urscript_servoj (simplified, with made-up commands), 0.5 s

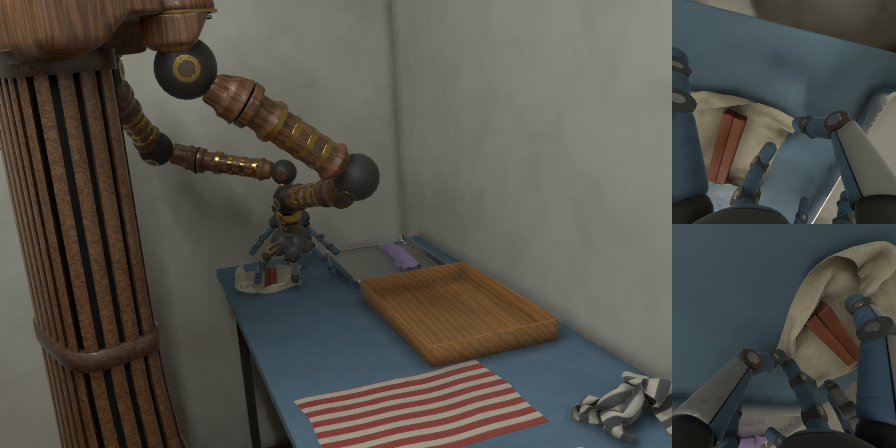R joints 25 54 -112 98 39 -60 32, 541 117 29, 19 28 -94, 52 78 34, 0, tips 0 -10 179, 116 0 177, 0 10 180, -116 0 177. L joints 55 56 -106 94 54 -78 -98, 626 240 44, 1 -1 -100, 82 57 0, 40, tips 0 30 179, 146 0 158, 0 -30 179, -146 0 157. Torso joints 512. Base. Camera -580 -1548 725, 59 76 -26, 77 -63 -8
right: servoj([0.4411, 0.9390, -1.9564, 1.7104, 0.6813, -1.0479, 0.5661])
right: rq_move(255)
right: set_thumb([0.000, -0.010, 0.179])
right: set_index([0.116, 0.000, 0.177])
right: set_middle([0.000, 0.010, 0.180])
right: set_ring([-0.116, 0.000, 0.177])
left: servoj([0.9520, 0.9820, -1.8509, 1.6389, 0.9459, -1.3608, -1.7028])
left: rq_move(203)
left: set_thumb([0.000, 0.030, 0.179])
left: set_index([0.146, 0.000, 0.158])
left: set_middle([0.000, -0.030, 0.179])
left: set_ring([-0.146, 0.000, 0.157])
set_torso([0.512])
set_base([0.000, 0.000, 0.0000])

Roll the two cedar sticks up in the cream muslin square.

right: set_thumb([0.000, 0.012, 0.165])
right: set_middle([0.000, -0.022, 0.157])
right: set_ring([-0.116, 0.000, 0.176])
left: servoj([0.9233, 0.9951, -1.8680, 1.6433, 0.9575, -1.3621, -1.7767])
left: set_middle([0.000, -0.029, 0.179])
set_base([0.000, 0.000, -0.0002])
